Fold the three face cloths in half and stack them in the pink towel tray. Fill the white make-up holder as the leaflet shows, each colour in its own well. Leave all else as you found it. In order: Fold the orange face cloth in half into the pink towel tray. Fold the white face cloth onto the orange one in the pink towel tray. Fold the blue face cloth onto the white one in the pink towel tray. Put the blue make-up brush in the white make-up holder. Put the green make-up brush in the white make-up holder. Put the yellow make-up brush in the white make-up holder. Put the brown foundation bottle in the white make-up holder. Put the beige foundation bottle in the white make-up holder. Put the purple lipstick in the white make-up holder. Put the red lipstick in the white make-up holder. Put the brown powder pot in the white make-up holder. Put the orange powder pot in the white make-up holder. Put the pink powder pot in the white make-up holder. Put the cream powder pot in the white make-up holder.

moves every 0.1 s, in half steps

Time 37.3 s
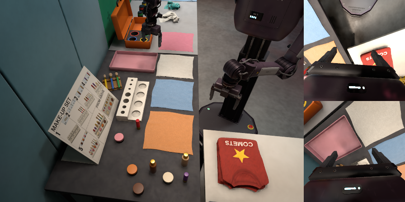C548 R492687550500600500583500444110e539567582 L579695425500600500583500444110e658669459

R504498501 L502498501
B503498498
R502498501 B511494492
B521489485
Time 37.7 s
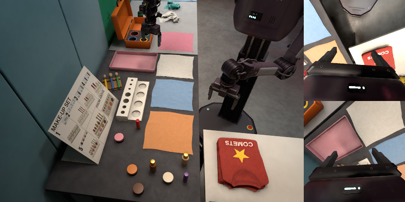C548 R490687551500600500582500443110e537567582 L575695425500600500582500443110e655669458

B531483478
B539479472
B545475468
B547474466
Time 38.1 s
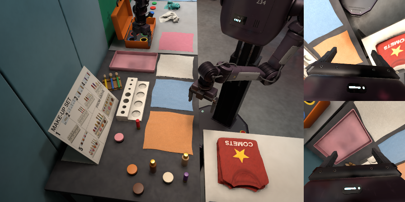C548 R474687555501600500577499436110e526568582 L547695422500600500576500435110e633669449

B548473465
B546474467
B542477470
B535481474
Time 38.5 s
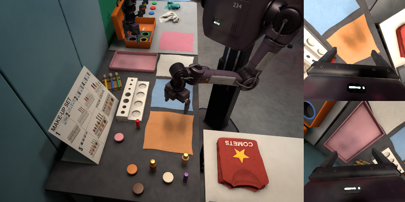C548 R459688562501600500570499428110e513567584 L518695422500600500570500428110e606669440

B527485480
B518490487
L508498501 B508496494
hold
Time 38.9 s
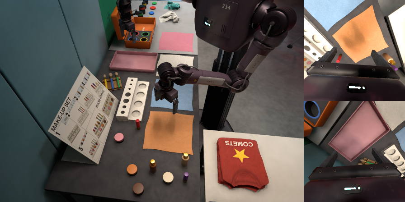C548 R454688565501600500567499426110e508567585 L508695423501600500567500426110e594669437

hold
hold
hold
hold
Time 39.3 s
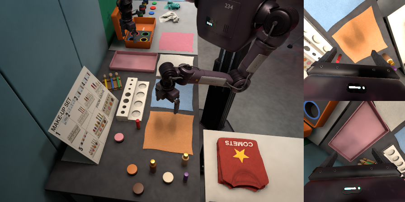C548 R454687564500600500567499426110e507567585 L509695423500600500567500426110e594669437

hold
hold
hold
hold
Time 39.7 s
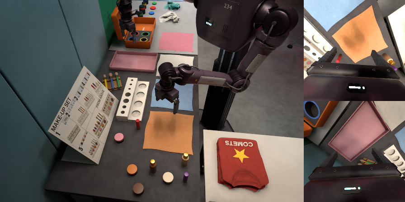C548 R454687565500600500567500426110e507567585 L509695423500600500567500426110e594669437

hold
L496498499497502501500
L482492496494508506500
L465484491487516512500
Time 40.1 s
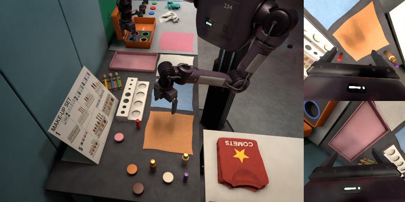C548 R454687565501600500567499426110e507567585 L506694422497600496564499423110e593669436

L447474489478526520500
L429464489471536526500
L415454495466544530500
L401446504462554533500
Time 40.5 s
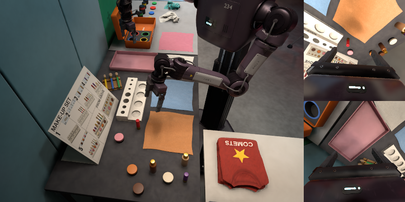C548 R454687565500600500567500426110e507567585 L488686421473594477539489409110e589666428

L396444517458564534500
L398442535454572532500
L407450551453580530500e464454434
L422464563453586523500e466446430
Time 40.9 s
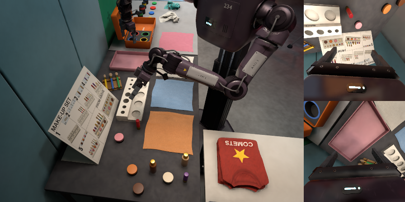C548 R454687565501600500567499426110e507567585 L466675430439574473490459409110e582658415

L444488567454588515500e468440431
L471514562456590503500e471434432
L499540544458588491500e475426434
L527562518462582482500e480420437
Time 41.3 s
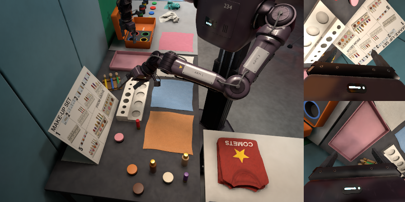C548 R454687565500600500567499426110e507567585 L461680441428570495441436452110e576643399

L552576485465574472500e487418442
L573578450469564463500e491418448
L591572420473552456500e493418455
L602558401479540452500e497420463
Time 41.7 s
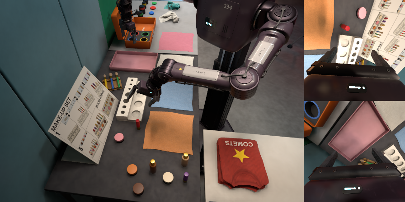C548 R454687565500600500567500426110e507567585 L477697429452588505412452499110e574625387

L607540388484528451500e501420468
L606522385487518455500e503428475
L601506392492512459500e502436482
L592494406495506462500e502448488
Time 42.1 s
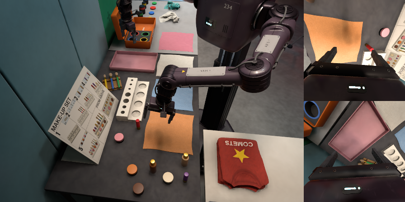C548 R454687564500600500567499426110e507567585 L499701404483599502402483514110e577609380

L578488420496500469500e505458491
L562486440498498476500e504466495
L545486459497498484500e499478497
L525490479499498491500e497488501
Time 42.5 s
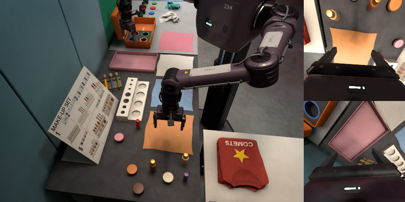C548 R454687565501600500567500426110e507567585 L511699392499600500401499513110e579602378

L512496491
hold
L504500501
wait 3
L504498501
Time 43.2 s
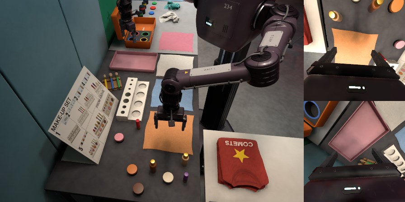C548 R454687565501600500567499426110e507567585 L511698392500600500401500513110e579601378

L506498500
L504498499
hold
hold
hold
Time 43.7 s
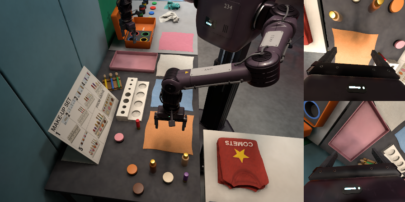C548 R454687565500600500567499426110e507567585 L512698392500600500401500513110e579601378

R508500490500498500500
R515500478500496500500
R522502457500494500500 L504502499
R531504439500490500495 L504504499500500500495
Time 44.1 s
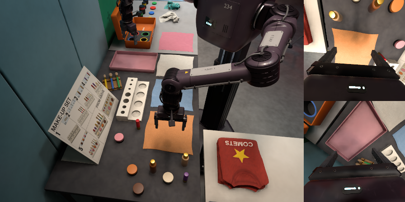C548 R457688559501600500569499428110e507568585 L512699392500600500401500513110e579601378

R539506423500488500500 L503504499
R542506413500486500500 L502504501
R544506409500486500500 L504504501
R546506408500486500500 L502504501500500500492
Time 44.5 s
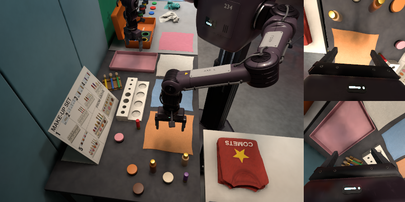C548 R465689541501600500576500435105e503572584 L512700392500600500401500513105e579602378

R545508410499484502495 L502504501
R545508410499484502500 L502504501
R545506410500486500500 L504504499
R544506409500486500495 L504504499500500500495
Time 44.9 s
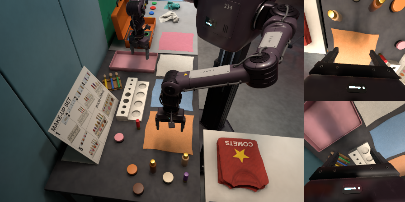C548 R475691520500600500583500445100e494586582 L512701392500600500401500513099e578602378

R544508409500486500500 L503504499
R542508413500486500495 L502504501500500500495
R534504431500488500500 L504504501
R527504450500492500500e471552456
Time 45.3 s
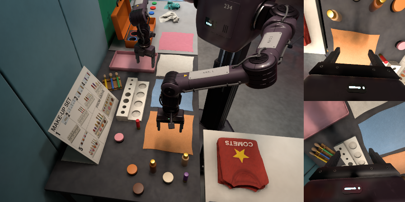C548 R483693502500600500589500454090e485609573 L511702392500600500401500513089e578603379

R523504460500494500500e470518455 L504502501
R521502461500494500500e470508455 L504502501
R529506451500492500500e465512438 L504504499
R539510429500488500500e456516416 L503506499
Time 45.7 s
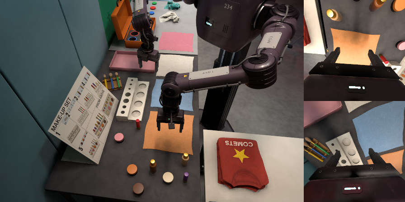C548 R488694492500600500591500459090e478612562 L512703392500600500401500513089e578604379

R544512414500486500493e455518394 L503508499500500500493
R547514411500486500500e462510382 L503510499
R549518411500488500487e470504383 L504510499499500502487
R550518414500488500500e478490379 L504510501
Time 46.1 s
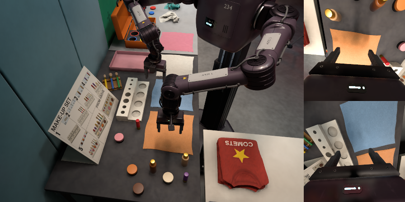C548 R497698472500600501595500468083e470614537 L512706392500600500401500513089e578605379

R552520417498486499487e489480377 L504510501500500500481
R550520416498486499500e500474377 L502510501
R550522416500486500490e512472374 L502514501500500500470
R548524415500486500500e523484383 L504516501
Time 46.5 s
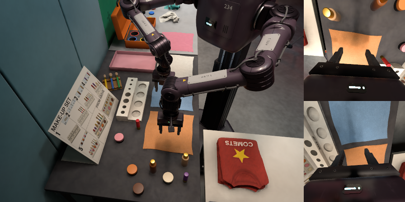C548 R508703454500600501598500479060e469609510 L512708392500600500401500513064e577606380

R546534421498486499500e531504403 L504524501
R543548428498488499500 L502534501
R532560446500494500490 L501542503500500500490
R520566469 L501550503
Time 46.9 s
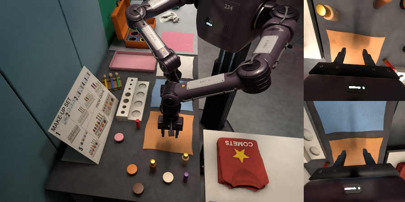C548 R517714437500600501599500487050e477613491 L512716392500600500401500513049e576611381

R509560488 L501546503
R504540499 L501530503
R504520501 L501514503
hold
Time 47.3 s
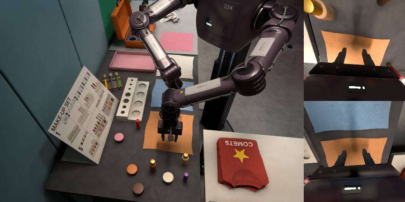C548 R518724436500600501599500487050e481619488 L512724392500600500401500513049e574615383

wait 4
R501498503 L501498503
hold
hold
R501502503 L501502503
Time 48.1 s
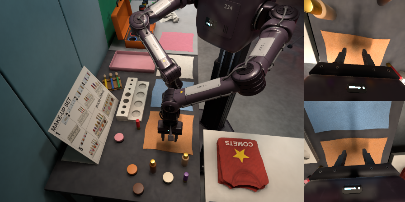C548 R518724436500600501599500487050e480619488 L512724392500600500401500513049e574615383

R499506502 L501506503
R500512500 L499512502
R500518500 L498518499
R497524501 L498524499497502501500
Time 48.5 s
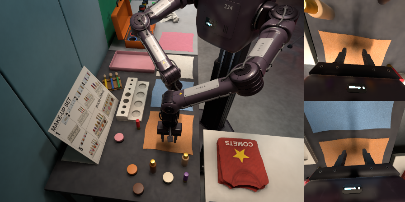C548 R518727435500600501599500487050e481621488 L511727392500600500401500513049e573617385

R496528499497500501500 L498526499
R498526499 L497524501
R497520501 L498520499
R498512499e505502491 L500514500
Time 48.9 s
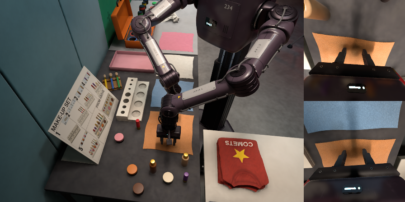C548 R517732435500600500599500487050e482624488 L510733391500600499401500514049e572620387

R500508500 L501508503
hold
hold
hold
R501500503 L502500501
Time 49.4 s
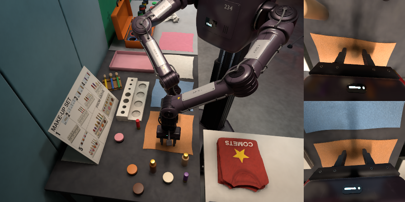C548 R517734435500600500599500487050e483624487 L510734392500600499401500514049e571621388

R501502503 L502502501
hold
R502500501
hold
hold
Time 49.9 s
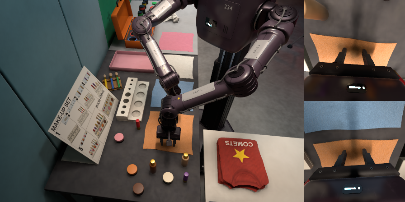C548 R517734435500600500599500487050e483624487 L510734391500600499401500514049e571622388

R501500503 L502500501
R501502503 L502502501
hold
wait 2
R499502502500500500494 L501502503500500500495
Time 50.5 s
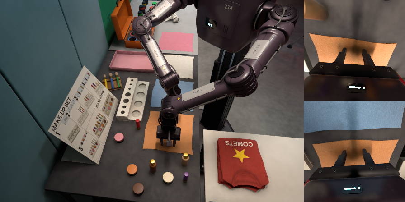C548 R517735435500600500599500487050e483624487 L510735391500600499401500514049e571622388

hold
hold
hold
R502500501500500500495 L504502501500500500494
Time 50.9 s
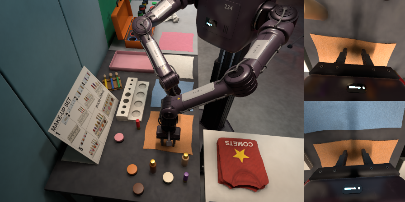C548 R517735435500600500599500487044e483625487 L510735391500600499401500514045e571622388

hold
hold
R502500501500500500495 L502500501500500500495
hold
